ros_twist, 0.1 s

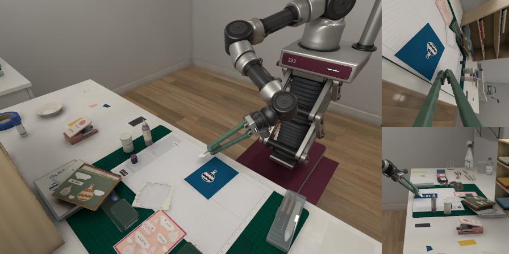R 701 -50 53, 70 -51 -50, 37 -34 86, 0. Camera 1156 285 557, -58 -55 -59, -68 73 -2

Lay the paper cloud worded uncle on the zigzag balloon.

twist: {linear: {x: 0.060, y: 0.050, z: 0.007}, angular: {x: 0.11, y: 0.12, z: -0.65}}
gripper: {position: 0.000}
